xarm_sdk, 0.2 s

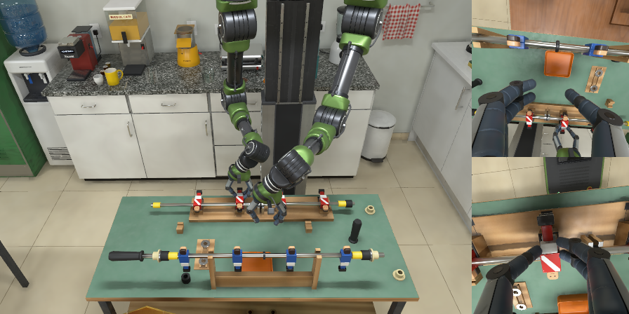R 311 -227 942, 1 0 -100, 1 100 0, 23, tips 0 -21 145, 12 17 146, -12 20 146. L 604 -133 1115, 0 0 -100, 0 -100 0, 45, tips 0 32 145, 12 -30 146, -12 -30 147. Base. Camera 1413 -187 2022, -78 -4 -62, -2 100 -3
right.set_servo_cartesian([311.4, -227.1, 942.3, 180.0, 0.4, 179.5])
right.set_gripper_position(152)
right.move_thumb(0.0, -21.1, 145.2)
right.move_index(11.5, 17.1, 146.2)
right.move_middle(-11.5, 20.0, 146.5)
left.set_servo_cartesian([604.0, -133.3, 1114.9, 179.9, 0.0, 0.1])
left.set_gripper_position(301)
left.move_thumb(0.0, 31.6, 145.3)
left.move_index(11.5, -30.1, 146.1)
left.move_middle(-11.5, -30.4, 146.6)
base.move(0.0, 0.0, 0.0)

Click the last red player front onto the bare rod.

right.set_servo_cartesian([310.5, -226.2, 932.1, 179.4, 0.9, 179.1])
right.set_gripper_position(51)
right.move_thumb(0.0, -10.8, 142.1)
right.move_index(11.5, 10.9, 144.2)
right.move_middle(-11.5, 7.9, 142.5)
left.move_index(11.5, -30.3, 146.1)
left.move_middle(-11.5, -30.5, 146.6)
base.move(0.0, 0.2, 0.0)
